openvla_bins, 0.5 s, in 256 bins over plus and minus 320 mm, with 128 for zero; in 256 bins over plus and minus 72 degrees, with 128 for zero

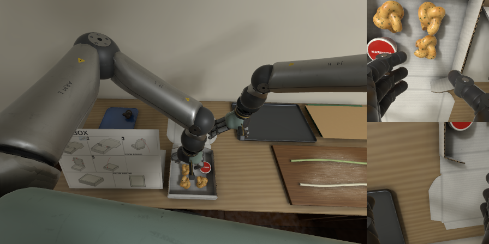R 197 52 681, -10 57 82, -99 -8 -7, 126, tips 0 -82 141, 23 81 143, 0 81 143, -23 81 143. L 16 168 657, -6 51 86, -100 -6 -4, 54, tips 0 37 145, 23 -36 147, 0 -35 147, -23 -36 146. Base. Head 9 54. Camera 747, 0 -58 -82

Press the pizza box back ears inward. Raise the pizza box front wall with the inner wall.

130 128 128 128 128 128 255 128 128 128 128 128 128 128 128 128 128 128 128 130 128 128 128 128 128 112 128 128 128 128 128 128 128 128 128 128 128 128 131 92 139 128 128
